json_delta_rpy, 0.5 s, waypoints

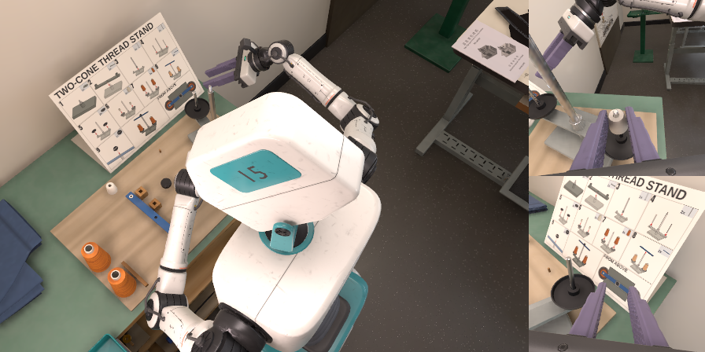R 596 -431 148, 74 40 -54, 48 -88 0, 35. L 383 -260 165, 11 -82 -56, -99 -13 -1, 28. Base. Camera -78 318 1334, 25 -41 -88, -84 -54 1

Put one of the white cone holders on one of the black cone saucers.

{"right": {"position": {"x": -0.1, "y": -0.1, "z": -0.4}}, "left": {"position": {"x": -0.4, "y": 0.6, "z": -34.5}, "rotation": {"roll": 0.0, "pitch": -0.1, "yaw": 0.1}, "grip": 0.33}, "base": {"forward": 0.2, "left": 0.1, "turn_left": 0.0}}
